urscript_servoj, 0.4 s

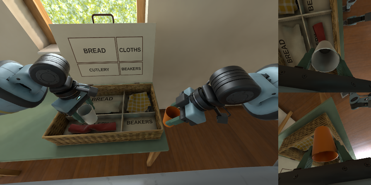R joints 111 59 -79 139 90 -69 8, 372 -137 204, 16 45 -88, -95 32 -1, 56. L joints 102 50 -67 123 92 -104 141, 409 207 189, -2 -4 -100, -93 36 1, 56. Torso joints 423. Base. Head -3 46. Camera 186 -4 533, 70 -4 -72, -5 -100 0
servoj([1.9400, 1.0369, -1.3752, 2.4195, 1.5767, -1.2015, 0.1438]) # right
rq_move(125) # right
servoj([1.7779, 0.8657, -1.1664, 2.1472, 1.6080, -1.8094, 2.4585]) # left
rq_move(125) # left
set_torso([0.423])
set_base([0.000, 0.000, 0.0000])
set_head([-0.0515, 0.7969])

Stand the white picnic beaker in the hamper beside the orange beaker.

servoj([1.9241, 0.9661, -1.3855, 2.3659, 1.5661, -1.1976, 0.1009]) # right
rq_move(131) # right
servoj([1.7782, 0.8652, -1.1663, 2.1480, 1.6083, -1.8099, 2.4598]) # left
rq_move(130) # left
set_head([-0.0497, 0.7950])
